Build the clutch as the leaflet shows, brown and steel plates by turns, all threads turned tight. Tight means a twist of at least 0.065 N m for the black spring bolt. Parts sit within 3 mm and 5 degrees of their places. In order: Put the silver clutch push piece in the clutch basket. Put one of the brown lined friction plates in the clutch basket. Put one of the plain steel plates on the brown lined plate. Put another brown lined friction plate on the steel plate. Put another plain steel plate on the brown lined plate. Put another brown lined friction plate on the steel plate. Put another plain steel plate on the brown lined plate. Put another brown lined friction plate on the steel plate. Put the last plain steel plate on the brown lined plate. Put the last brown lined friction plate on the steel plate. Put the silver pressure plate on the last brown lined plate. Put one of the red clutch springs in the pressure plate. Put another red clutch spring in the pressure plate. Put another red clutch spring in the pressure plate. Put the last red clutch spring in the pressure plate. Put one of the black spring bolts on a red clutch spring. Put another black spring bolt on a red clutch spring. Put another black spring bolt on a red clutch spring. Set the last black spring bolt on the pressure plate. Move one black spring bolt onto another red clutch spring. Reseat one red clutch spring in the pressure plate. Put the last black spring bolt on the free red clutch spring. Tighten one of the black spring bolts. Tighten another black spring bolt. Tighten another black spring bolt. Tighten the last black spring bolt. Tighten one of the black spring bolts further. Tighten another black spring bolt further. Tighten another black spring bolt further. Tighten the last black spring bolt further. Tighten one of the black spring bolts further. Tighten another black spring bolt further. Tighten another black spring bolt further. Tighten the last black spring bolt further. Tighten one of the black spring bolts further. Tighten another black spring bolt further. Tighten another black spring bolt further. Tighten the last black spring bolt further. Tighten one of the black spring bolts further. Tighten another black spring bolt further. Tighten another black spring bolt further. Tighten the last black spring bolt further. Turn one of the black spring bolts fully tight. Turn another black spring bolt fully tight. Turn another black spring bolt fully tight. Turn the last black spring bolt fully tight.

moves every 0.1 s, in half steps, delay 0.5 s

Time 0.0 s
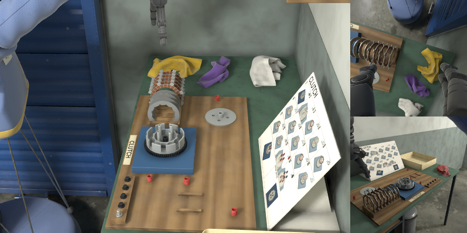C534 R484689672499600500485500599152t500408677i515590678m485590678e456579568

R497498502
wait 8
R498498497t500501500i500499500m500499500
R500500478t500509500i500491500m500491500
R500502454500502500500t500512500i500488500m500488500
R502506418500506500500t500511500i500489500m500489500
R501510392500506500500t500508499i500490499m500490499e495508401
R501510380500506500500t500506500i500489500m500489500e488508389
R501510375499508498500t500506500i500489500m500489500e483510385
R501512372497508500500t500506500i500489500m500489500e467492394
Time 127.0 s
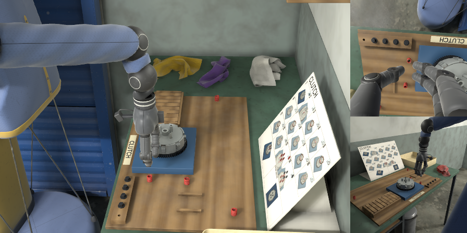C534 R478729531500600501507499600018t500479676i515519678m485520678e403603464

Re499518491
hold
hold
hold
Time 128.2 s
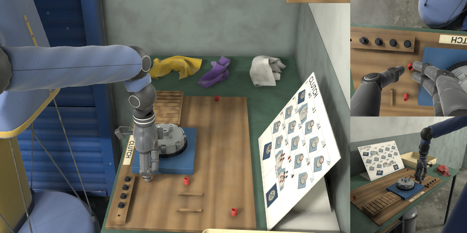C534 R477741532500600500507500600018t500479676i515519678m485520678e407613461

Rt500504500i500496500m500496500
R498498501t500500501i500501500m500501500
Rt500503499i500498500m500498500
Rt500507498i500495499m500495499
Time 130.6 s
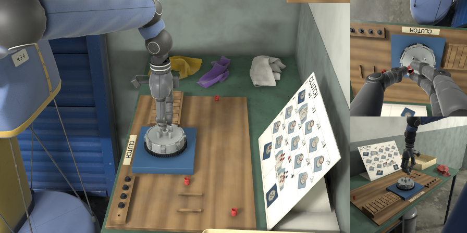C534 R491715564500600499507501600003t500487676i515513678m485513678e425595485

R497508502t500506498m500496498
R498504501t500507498i500494498m500495498
hold
hold
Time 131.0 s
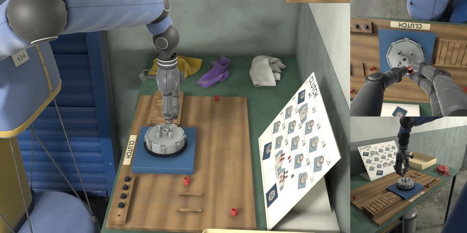C534 R494718572500600500507500600003t500487676i515513677m485512678e431597490

hold
Rt500505498i500495498m500496499
Rt500504498m500497499
Ri500496499
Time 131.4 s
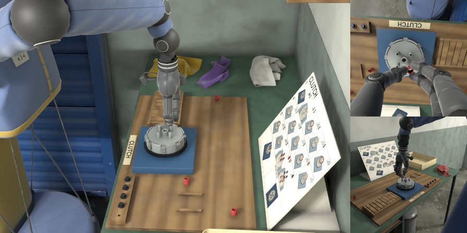C534 R494719572500600500508500600003t500487676i515512677m485512677e432598490

Rt500503499m500497499
Ri500497499
hold
hold
R498498504m500498499
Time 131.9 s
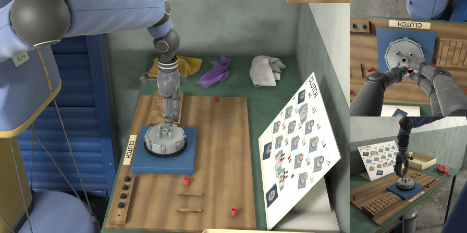C534 R494719572500600500508500600003t500487676i515513677m485513678e431598490

R498500504t500503499
R500504503
R500506503
R500506503
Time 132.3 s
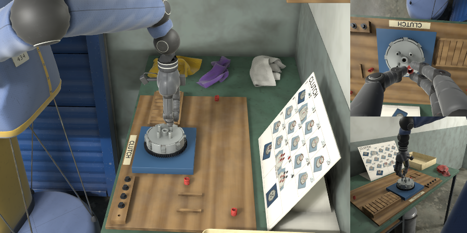C534 R494719572500600500508500600004t500486676i515513678m485513678e431598490

R500506503
R497506502
R497506502
R500504503
R500502503
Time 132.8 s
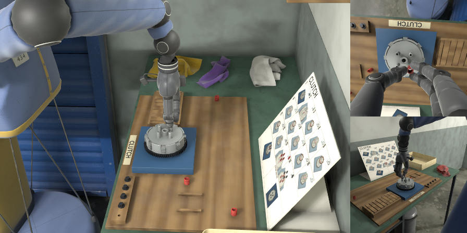C534 R494721572500600500508500600004t500486676i515513678m485513678e432599490

hold
hold
hold
Rt500502500i500499500m500499500
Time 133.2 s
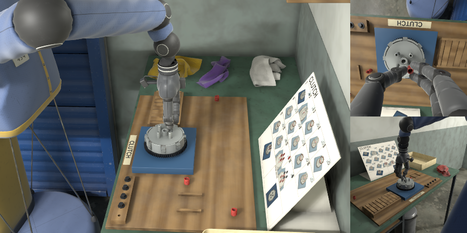C534 R494723572500600500508500600004t500486676i515513678m485513678e433600490

Rt500501500i500499500m500499500
Rt500499500i500502500m500502500
Rt500497500i500503500m500503500
hold
hold
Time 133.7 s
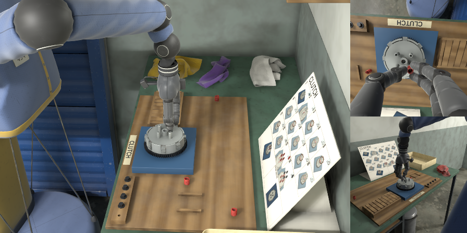C534 R494723572500600500508500600004t500486677i515513678m485513678e433600490

hold
Rt500499500
hold
hold
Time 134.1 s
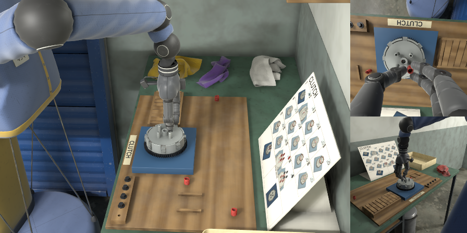C534 R494723572500600500508500600009t500483677i515515678m485515678e433600490

R498486501e494492499
R498468501m500501500e488482501
R503458481t500497500i500504500m500504500e476482487
R512466443e464494466
R519478404i500503500e453504450
R525490382e451512444
R529506377e458520447
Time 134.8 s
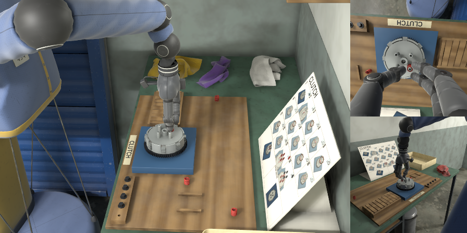C534 R494722571500600500508500600011t500482677i515516678m485516678e432598490

R531524381e468528454
R531542398e484536463
R527558420e499542474
R521564449e510540483
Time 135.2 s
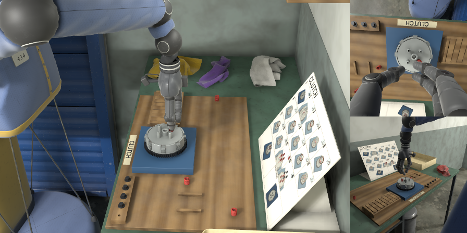C534 R497716557500600500508500600018t500479677i515519678m485520678e422597481

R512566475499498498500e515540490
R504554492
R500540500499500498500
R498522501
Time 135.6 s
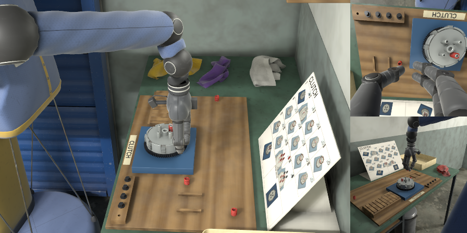C534 R503722534500600501508499600018t500479677i515519678m485520678e418604474

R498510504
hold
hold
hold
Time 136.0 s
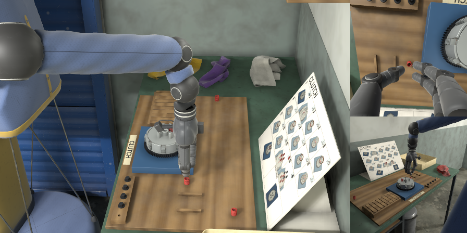C534 R506735528500600501507499600018t500479677i515519678m485520678e421610472

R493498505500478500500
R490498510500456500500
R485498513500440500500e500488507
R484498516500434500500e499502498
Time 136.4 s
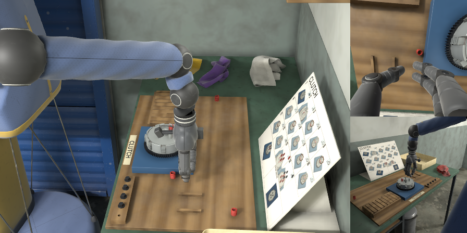C534 R505738528500600500507500600018t500479677i515519678m485520678e421611472

R485498513499432498500e498516490
R485500513499432498500e499514491
R483498514498432501500
R484496516498432501500
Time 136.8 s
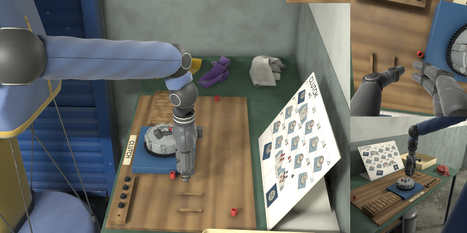C534 R504738529500600501487499599018t500479677i515519678m485520678e421609472

R484496516500430500500
R483498514500432500500
R482500513500432500500e499516491
R485500513500436500500e500520490
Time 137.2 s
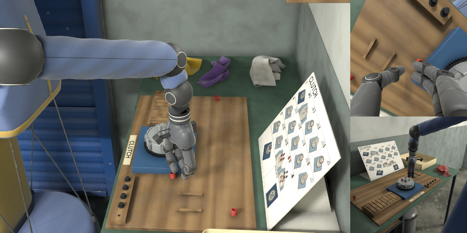C534 R501738532500600500442500581018t500479677i515519678m485520678e420610472

R488500511500446500500
R492496510500458500500
R493496507498476501500
hold
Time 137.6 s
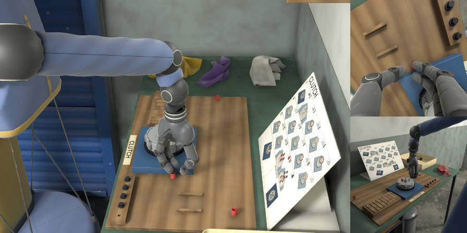C534 R498738535500600500410500544018t500479677i515519678m485520678e420609472

R500498503500498500500
hold
hold
hold
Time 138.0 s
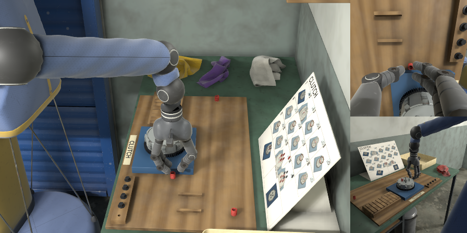C534 R496738536500600501400500509018t500479677i515519678m485520678e420609471

R498504501
R498514501
R498520501
R500522500499500498500
